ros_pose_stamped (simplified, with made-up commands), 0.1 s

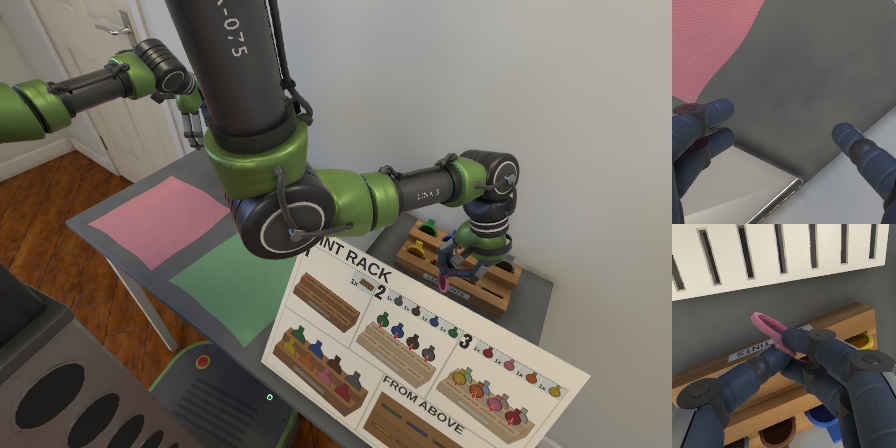R 369 -487 115, 9 19 -98, 36 91 21, 0, tips 0 -4 145, 12 7 146, -12 3 146. L 474 197 168, 17 0 -99, 89 42 16, 69, tips 0 44 146, 12 -43 147, -12 -43 147. Base. Camera -113 -402 661, 65 23 -72, 40 -91 7
right_pose: {position: {x: 0.3689, y: -0.4871, z: 0.1154}, orientation: {x: 0.188, y: 0.977, z: 0.103, w: 0.024}}
right_gripper: {position: 0.0000}
right_thumb: {thumb_x: 0.0000, thumb_y: -0.0041, thumb_z: 0.1445}
right_index: {index_x: 0.0115, index_y: 0.0070, index_z: 0.1459}
right_middle: {middle_x: -0.0115, middle_y: 0.0030, middle_z: 0.1458}
left_pose: {position: {x: 0.4735, y: 0.1970, z: 0.1683}, orientation: {x: 0.536, y: 0.840, z: 0.046, w: 0.072}}
left_gripper: {position: 0.0695}
left_thumb: {thumb_x: 0.0000, thumb_y: 0.0436, thumb_z: 0.1457}
left_index: {index_x: 0.0115, index_y: -0.0430, index_z: 0.1465}
left_middle: {middle_x: -0.0115, middle_y: -0.0430, middle_z: 0.1465}
base: {forward: 0.0000, left: 0.0000, turn_left: 0.000}

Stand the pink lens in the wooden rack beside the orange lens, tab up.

right_pose: {position: {x: 0.3899, y: -0.5028, z: 0.1161}, orientation: {x: 0.028, y: 0.994, z: 0.106, w: 0.009}}
right_thumb: {thumb_x: 0.0000, thumb_y: 0.0035, thumb_z: 0.1409}
right_index: {index_x: 0.0115, index_y: 0.0002, index_z: 0.1430}
right_middle: {middle_x: -0.0115, middle_y: -0.0031, middle_z: 0.1431}
left_pose: {position: {x: 0.4736, y: 0.1970, z: 0.1683}, orientation: {x: 0.536, y: 0.840, z: 0.046, w: 0.072}}
left_gripper: {position: 0.0697}
left_thumb: {thumb_x: 0.0000, thumb_y: 0.0439, thumb_z: 0.1457}
left_index: {index_x: 0.0115, index_y: -0.0433, index_z: 0.1468}
left_middle: {middle_x: -0.0115, middle_y: -0.0433, middle_z: 0.1468}
base: {forward: 0.0001, left: 0.0000, turn_left: 0.000}
